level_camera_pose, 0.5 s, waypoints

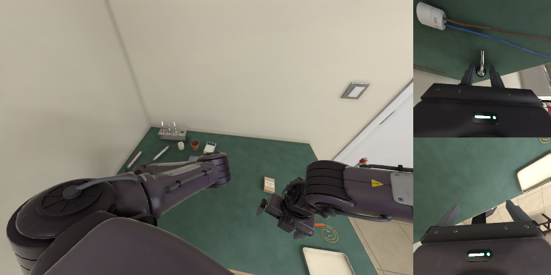R 233 521 139, 0 100 0, 84 0 -55, 110. L -380 691 216, -51 82 -27, 47 0 -88, 34. Base. Head 33 43. Camera 712, 0 68 73, 100 0 0
R558630285500600500584500445110 L405673304449582473547500412034 B500500500 E500500

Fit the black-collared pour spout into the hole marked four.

L405673304449582473547500412000 E500501
